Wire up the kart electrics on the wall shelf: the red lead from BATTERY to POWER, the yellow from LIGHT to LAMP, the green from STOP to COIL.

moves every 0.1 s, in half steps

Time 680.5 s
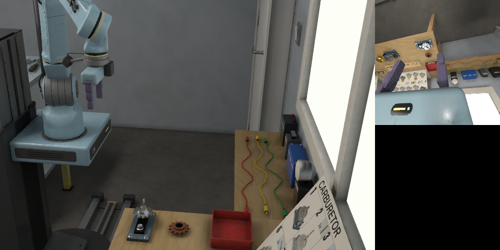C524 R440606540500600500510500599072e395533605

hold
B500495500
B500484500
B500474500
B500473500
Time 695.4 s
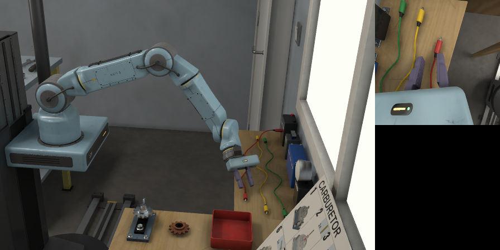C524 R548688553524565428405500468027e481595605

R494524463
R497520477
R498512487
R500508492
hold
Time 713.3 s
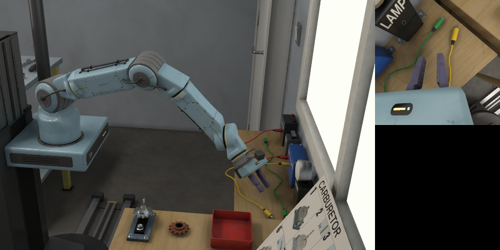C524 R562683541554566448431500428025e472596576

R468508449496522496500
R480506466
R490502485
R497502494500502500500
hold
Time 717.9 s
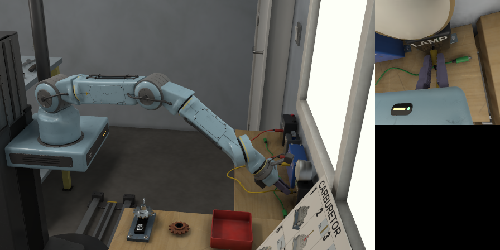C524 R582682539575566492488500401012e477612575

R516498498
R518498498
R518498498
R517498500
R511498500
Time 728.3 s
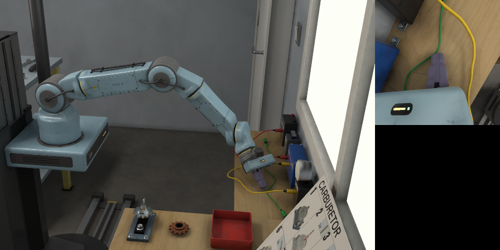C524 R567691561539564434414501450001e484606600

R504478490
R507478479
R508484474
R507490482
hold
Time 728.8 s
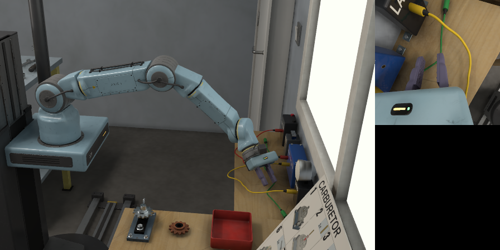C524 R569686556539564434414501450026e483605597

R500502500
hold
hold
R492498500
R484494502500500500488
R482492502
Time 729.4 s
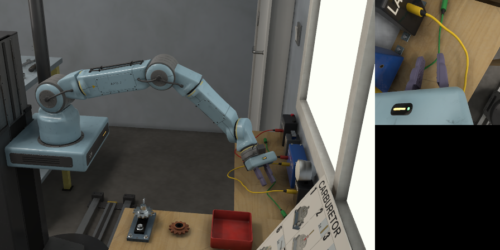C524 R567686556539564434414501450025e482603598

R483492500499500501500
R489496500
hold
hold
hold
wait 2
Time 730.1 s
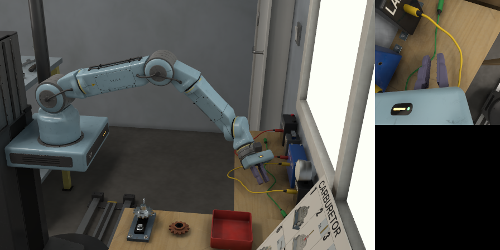C524 R565685557539564434414500450014e481600598

R507508487
R515516476
R519524466
R522526463503500500500
R518526467
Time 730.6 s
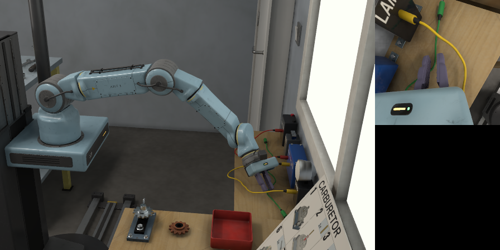C524 R568689550538565434413500450014e483608594

R513520479500500500500
R507512490
R504506493
R501504496
hold
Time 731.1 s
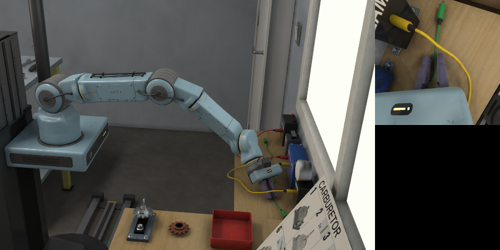C524 R570693546538565434413500450014e483614592

hold
R500500500500500500486
hold
hold
hold
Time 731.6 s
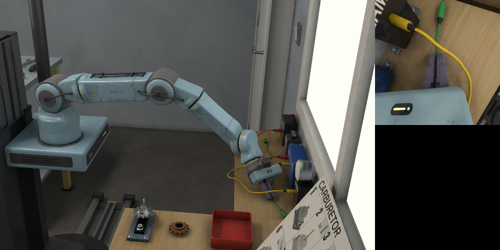C524 R570693547538565434413500450003e483614592

hold
hold
R496496513
R492494528
R485494550
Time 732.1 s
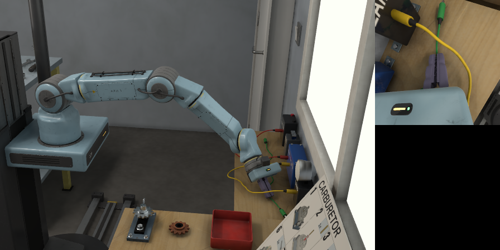C524 R569692549538565434413500450002e483612593

R479496564
R478498565
R481500557
R488500538
R493498524500502500524e497490509
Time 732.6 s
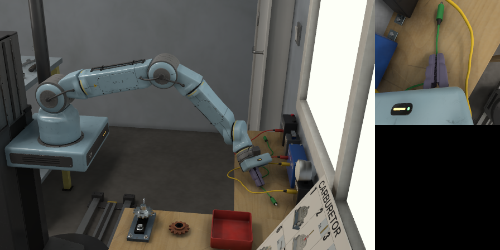C524 R565691564538565434414500450002e484604603

R497492506
R500486494500500500500
R508480480
R512482467
R510488467
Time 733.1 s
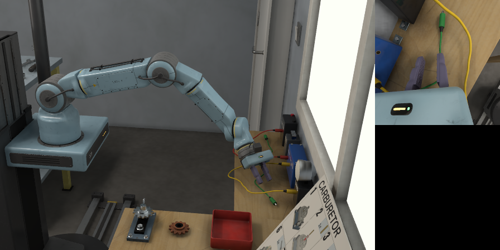C524 R566688561538564434413500450026e483603601

R507492479
R506496491
hold
hold
hold
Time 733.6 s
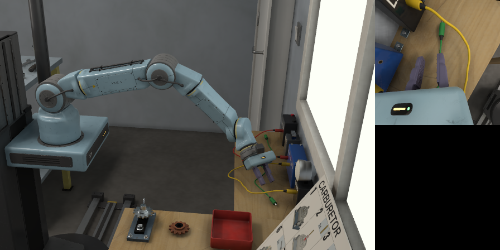C524 R567687559538565434413500450026e483603599

R501504482500500500497
R504510465
R505518446
R508522438
R508518443
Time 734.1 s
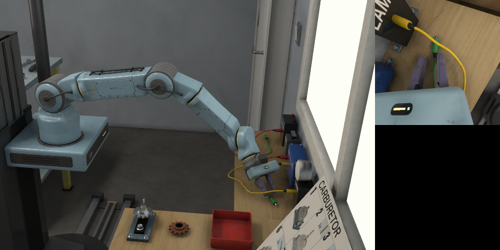C524 R568691546538565434413500451023e483609592

R508512460
R507506479
R503506489
R501502496
hold
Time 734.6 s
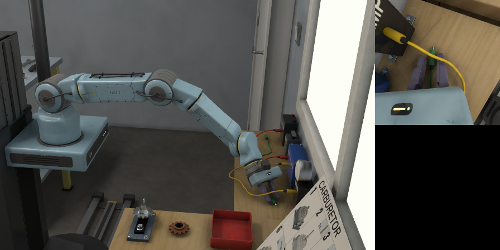C524 R569692542538565434413500450023e482614589

hold
R500502500500500500477
hold
R500500500
hold
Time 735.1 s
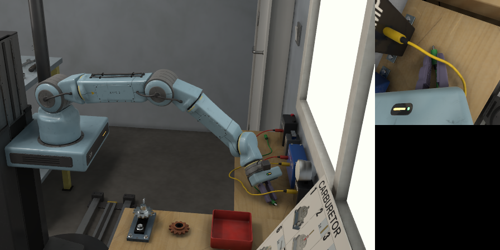C524 R569692542538565434413500450012e483614589

hold
hold
R493494513500496500500
R486490526500490500500
R486486534499478499500
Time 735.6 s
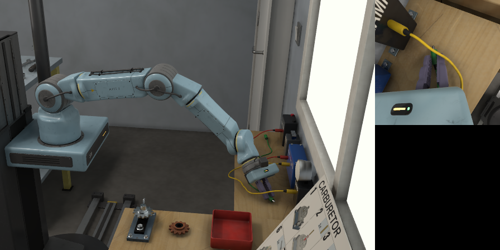C524 R567691545542564436416500445012e482609590

R489488534499468501500
R498482534500464503500
R507476530501462501500e484460487
R513474527500460500500e484468479
R517474528500460500500e483474475
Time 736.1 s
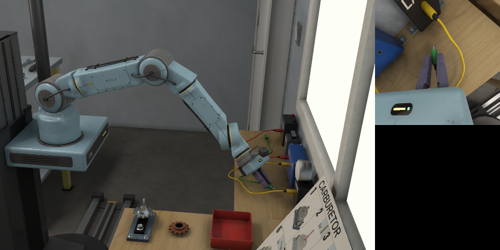C524 R569685554561565454441499420012e478597590

R520480531500462500500
R522484532500462500500
R523490534500462500500
R524492535500462500500
R524496535500460500500
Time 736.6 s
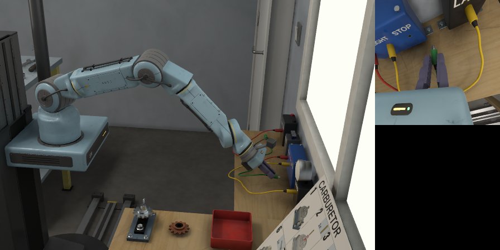C524 R575682564573565479473499404012e475596582

R523496534500462500500
R520496531501470499500
R517498531501480499500
R510500518500490500500
hold
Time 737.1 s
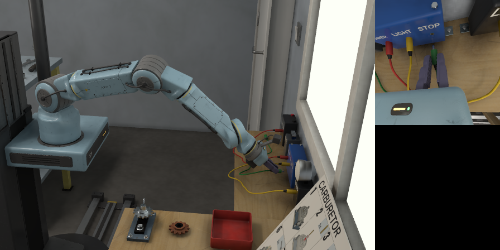C524 R579681571576565494493499400012e474599578

hold
hold
R511502497501502501500
R521500496503504503500
R524500498500504503500
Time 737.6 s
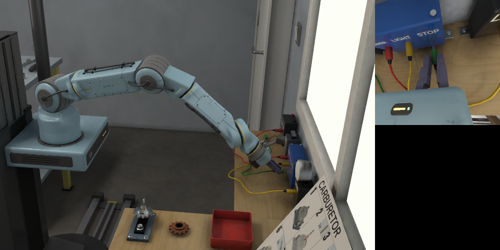C524 R582682570575566494491501400012e476600581

R523498500
R520498500
R518500498
R516500498
R516500498
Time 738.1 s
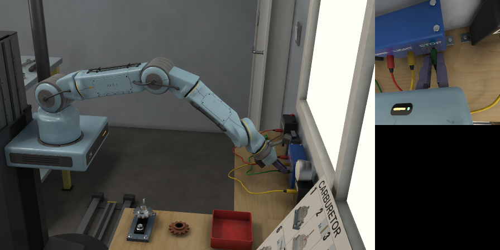C524 R586681570574567493491500400012e480604589

R517500497
R518500498
hold
R508498500
R503498500
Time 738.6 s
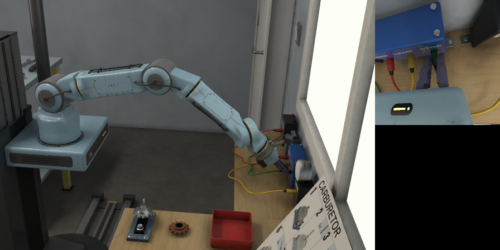C524 R587682569574567493491500400012e481605591

R497498500
hold
hold
R497498500501500501512
hold
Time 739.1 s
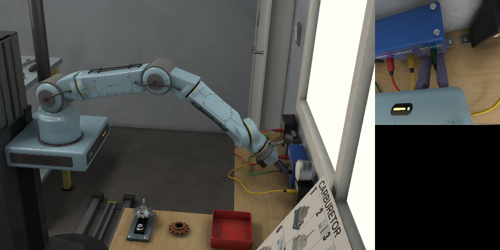C524 R587681569574567493490500400017e481605590

hold
hold
hold
hold
R494486500
R490472504
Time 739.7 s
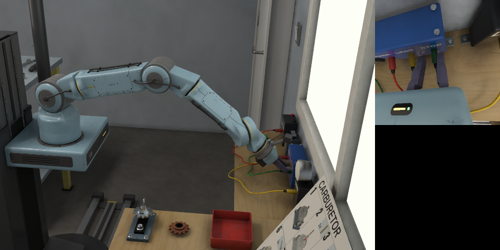C524 R586679570574567493490500400024e480603590

R492470531500492500500
R498482562500482503500
R499496578500472506500
R497506589500466506500
R492514588499462504500
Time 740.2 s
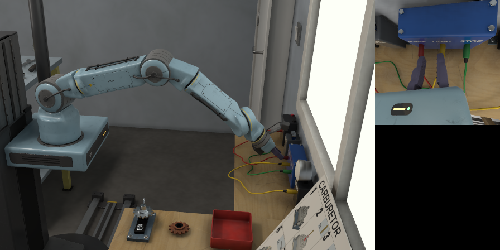C524 R585677588572569509513500401024e479598592

R492516588499462504500
R491516586500462503500
R491514589501462501500
R491514586501462499500
R492514588501462496497
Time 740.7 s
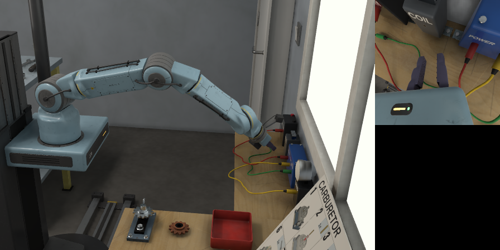C524 R583681612563570534547500412024e480601592

R491514584503464494500
R491512586504464493500
R491514584506464494500e510540501
R490514582506466494500
R492510565504478496500
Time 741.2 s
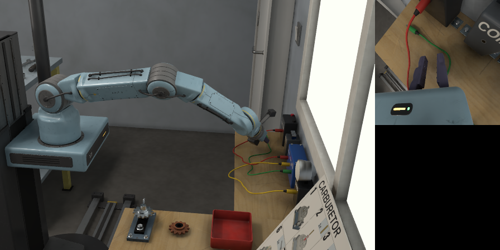C524 R580685635553564555572500431021e483610593

R495506545503490497500
R497504523
hold
hold
hold
R509506508
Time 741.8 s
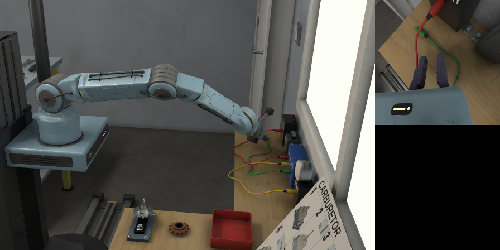C524 R580685639552564557574500433021e484612595

R519514518
R527524529500498503500
R530526532
R524522527
R516520518
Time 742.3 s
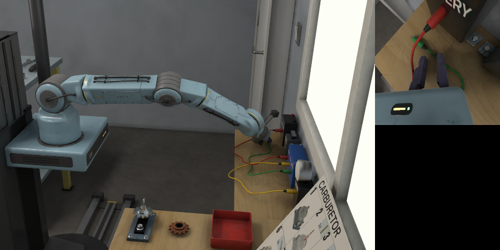C524 R586691646550564558575501434021e487622606

R510514510
R506508506
hold
hold
R499502501500500500479
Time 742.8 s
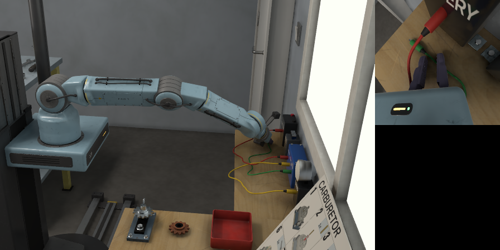C524 R588693647551564557575501433021e488626608

hold
R500500500
hold
hold
hold
